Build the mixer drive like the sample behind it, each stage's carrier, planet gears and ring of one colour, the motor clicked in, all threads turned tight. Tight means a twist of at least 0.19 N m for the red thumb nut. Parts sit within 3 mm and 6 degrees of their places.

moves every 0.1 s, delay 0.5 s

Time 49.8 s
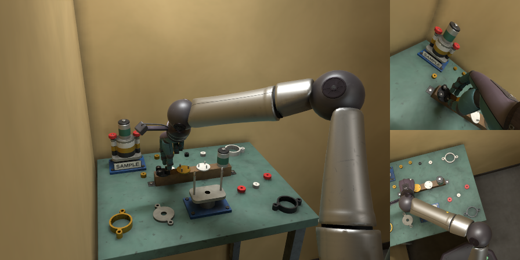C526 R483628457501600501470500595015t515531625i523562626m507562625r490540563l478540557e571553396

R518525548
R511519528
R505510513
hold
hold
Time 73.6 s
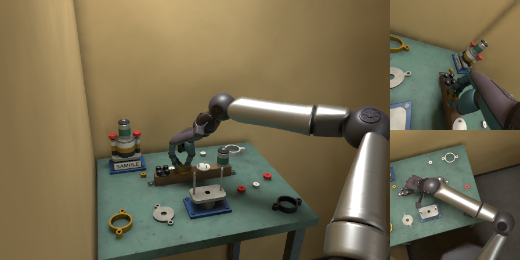C526 R493631456500600500408500538008t515535624i524558625m506558625r490543556l478542551e598574408

Rt500510497i499494498
hold
R502499500
hold
R502501500
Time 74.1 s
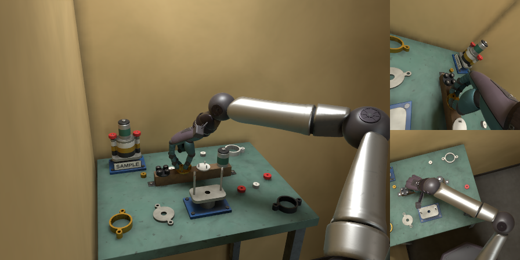C526 R492631456500600500408500538008t515535624i524558625m506558625r490543556l478542551e598574408

R501502500
R501504499
R501505499
R501505499
R501504499
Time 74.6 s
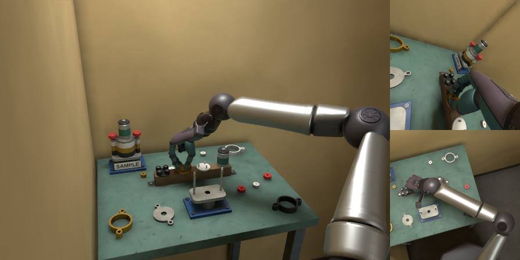C526 R493631456500600500408500538008t515535624i524558625m506558625r490543556l478542551e598574408

R500503499
hold
hold
hold
Rt500507498i499496499m500496498
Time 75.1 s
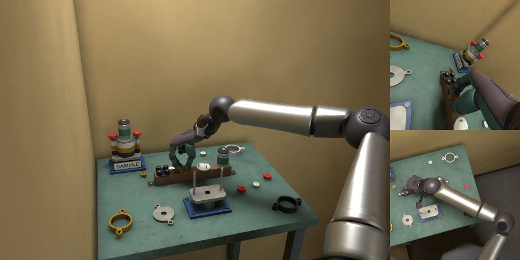C526 R493633456500600500408500538008t515535624i524558625m506558625r490543556l478542551e598575408

R501500500t500502500i500499500m500499500
Rt500499500i500501500m500501500
Rt500497500i500504500m500504500
hold
hold
R500499499i500502500m500502500r500499502l500499501
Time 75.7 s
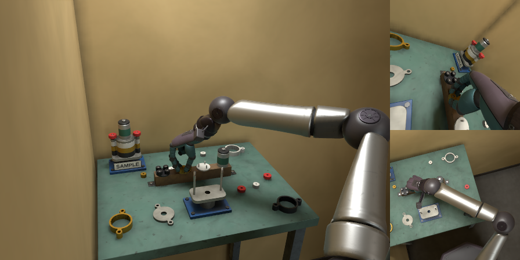C526 R493633456500600500408500538009t515534624i524558625m506558625r490543556l478542551e598575408

Rr500500504l500499503
Rr500499504l500499503
Rr500497504l501498506
Rr500497504l500500503
Rr500499503l500500503
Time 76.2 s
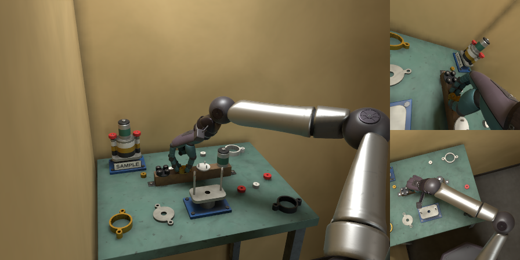C526 R493633456500600500408500538016t515531624i524562626m506563625r490543556l478541551e598575408

Rr500500502l500500502
Rr500500502l501499503
Rr500500502l501499502
R500495499r500500502
R500487499
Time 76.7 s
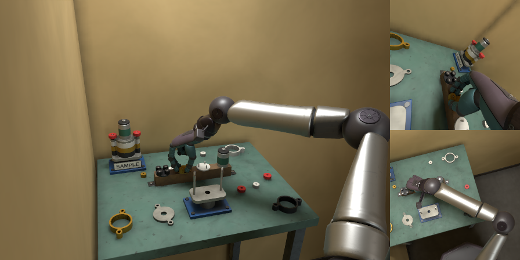C526 R493633456500600500408500538017t515531624i524563626m506563625r490540563l478540557e598575408

R498481499500498500500r500500501
R495480500500496500500
R484484503500486500500
R470490507500473500500e468533530
R456497511500461500500e448547539
R448502513500454500500e427550538
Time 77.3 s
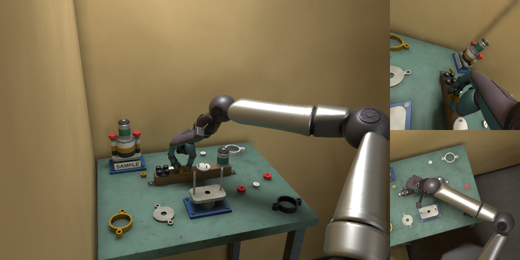C526 R493630456500600500407500538017t515531624i524563626m506563625r490540566l479539560e598574408

R446511512500453500500e413546529
R450522510500456500500e407541518
R456529508500461500500e407536506
R468528506500471500500
R479521503500480500500
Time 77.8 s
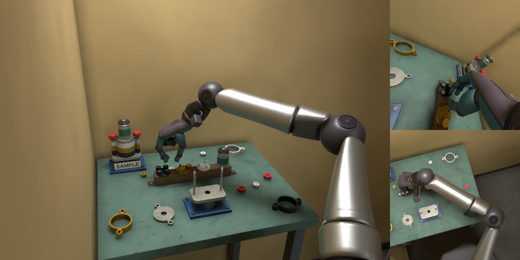C526 R480626459500600500400500500017t515531624i524563626m506563625r490540566l479539560e582586418

R491512502
hold
hold
hold
hold
